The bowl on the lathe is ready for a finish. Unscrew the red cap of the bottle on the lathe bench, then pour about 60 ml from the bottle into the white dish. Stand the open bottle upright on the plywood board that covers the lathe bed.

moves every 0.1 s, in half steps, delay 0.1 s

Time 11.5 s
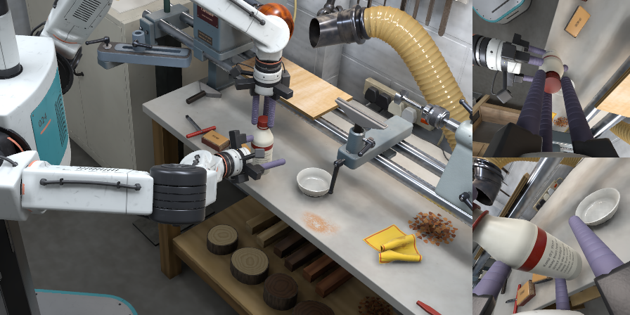C539 R533771592574525563565500424082e478701471 L526746590499600500522500598032e444630573

L499498498499428498500e508504502
L499500498499428498500e508500514
L500500500501428497500e508502505
L500498500501428497500e507504503
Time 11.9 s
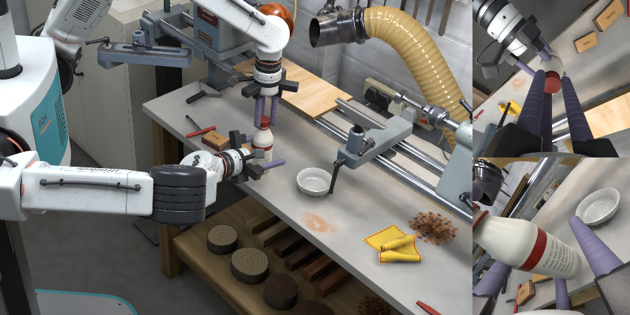C539 R533771592574525563565500424082e478701471 L526746590499600500475500597032e444630574

L499498498501428497500
L499498498501430497500e506504499
L499498498501430497500e508500509
L498498501499428498500e506502506
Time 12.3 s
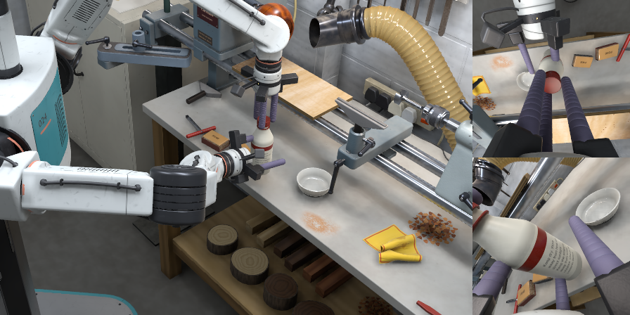C539 R533771592574524563565500424082e478701471 L526746590499600500423499564032e444630573

L498498501499428498500e505506501
L500498500501430497500e505506497
L499496498502430499500e506504499
L499494498502428499500e505502501
